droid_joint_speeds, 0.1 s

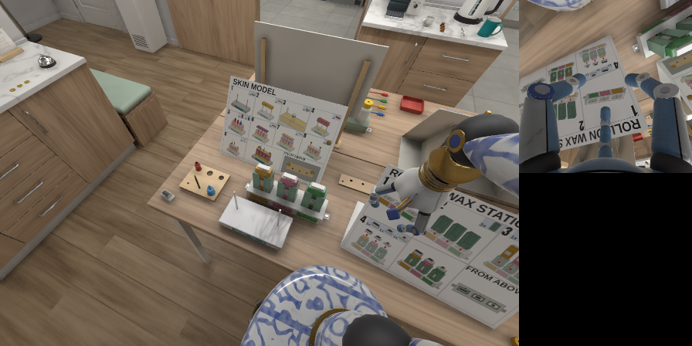R joints -60 -22 -49 129 -20 61 -10, 352 -7 252, 10 0 -100, 86 50 8, 66, tips 0 -41 147, 35 20 147, -36 21 146. Torso joints 578. Base. Camera 6 181 732, 53 24 -81, 41 -91 0

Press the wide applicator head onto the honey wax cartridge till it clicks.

[0.26, -0.30, -0.36, 0.00, -0.29, 0.16, -0.49, 0.53, 0.000, 0.000, 0.000, 0.000, 0.000, 0.000, 0.000, 0.000, 0.000, -0.004, 0.000, 0.000, 0.00]
